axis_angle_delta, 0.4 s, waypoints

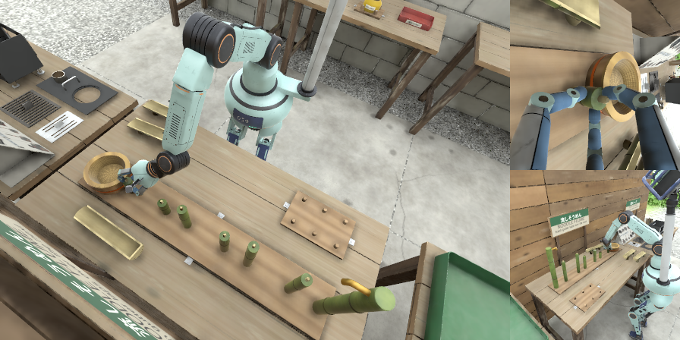R 553 -270 89, 22 -70 -67, -68 -60 41, 26, tips 0 -21 146, 18 10 146, -19 10 146. Base. Camera 828 215 891, -53 -9 -84, -34 94 11

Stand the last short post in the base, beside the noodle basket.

position: -0.1 0.0 0.0; gripper: 2.9; thumb: 0.0 -0.2 0.0; index: 0.2 0.2 0.0; middle: -0.2 0.2 0.0
base: 0.0 0.0 0.0
